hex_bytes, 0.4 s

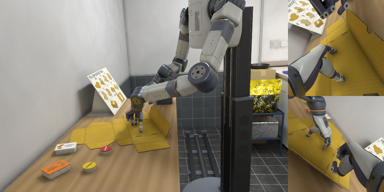R -15 379 1307, -17 98 -3, -92 -17 -35, 0, tips 17 26 106, 20 35 72, 6 44 74, -10 41 66, -22 39 59. L -66 460 1184, -2 100 1, 35 1 -94, 94, tips 13 8 124, 24 -101 125, 5 -102 124, -10 -41 65, -22 -39 59. Base. Camera 1275, -2 24 97, 100 7 0

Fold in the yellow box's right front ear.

78175D80F7A8884642FFF8008008008008008008008008008008008008008008008008008008008008000BF800800800800800800800800800800800800800800800800800800
